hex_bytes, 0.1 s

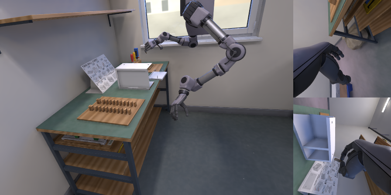R -59 343 1621, -88 48 2, -15 -23 -96, 0, tips 15 40 108, 22 57 110, 5 45 63, -12 42 56, -28 40 51. L 150 601 833, 20 83 -52, 96 -6 27, 65, tips 15 -6 124, 24 -87 125, 5 -87 125, -14 -86 122, -36 -87 109. Base. Camera 1417, -5 47 88, 99 11 0

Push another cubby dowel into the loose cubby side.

800800800800800800FF1800800800800800800800800800800800800800800800800800800800800800520800800800800800800800800800800800800800800800800800754
